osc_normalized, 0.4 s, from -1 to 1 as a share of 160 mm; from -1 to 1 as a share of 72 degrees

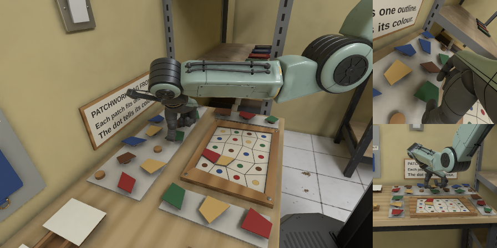R 645 -136 20, 7 -4 -100, -33 -94 2, 30, tips 22 22 128, 22 90 130, 8 52 89, -13 48 79. Base. Camera 606 403 384, 2 -85 -53, -100 1 -4

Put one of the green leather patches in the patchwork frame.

[0.010, -0.009, -0.012, 0.002, 0.003, 0.002, 0.48, 0.000, 0.000, 0.000, 0.000, 0.000, 0.000, 0.000, 0.000, 0.000, 0.000, 0.000, 0.000, 0.000, 0.000, 0.000]
